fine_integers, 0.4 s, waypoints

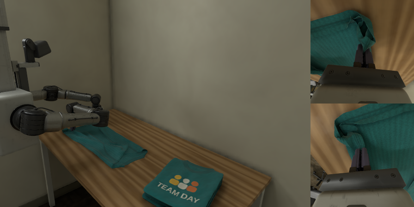R 438 130 48, 2 24 -97, 97 -23 -3, 3. L 657 112 55, 3 -2 -100, 83 -55 4, 4. Base. Camera -346 -1194 690, 77 57 -29, 60 -80 3
43830,12962,4832,-23167,-18337,-2505,334,65684,11191,5507,27402,14734,347,356,0,0,0

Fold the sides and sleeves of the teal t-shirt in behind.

41858,13903,6978,-22582,-18462,-1945,442,67428,12169,8209,25810,16596,748,415,0,-3,0
